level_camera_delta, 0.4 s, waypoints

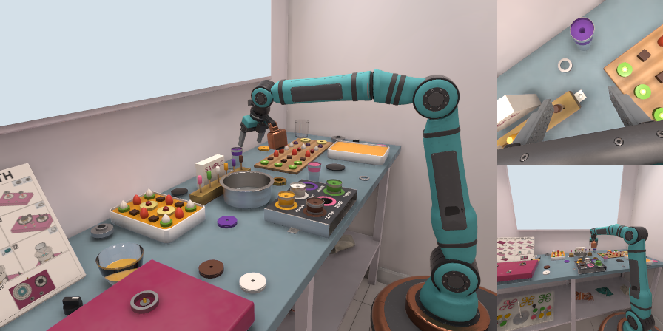R -2 380 1362, -25 90 36, 81 0 58, 81. Base. Camera 524, -1 33 94, 100 2 0

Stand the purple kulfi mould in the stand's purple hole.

R455517603499497499500 B500500500
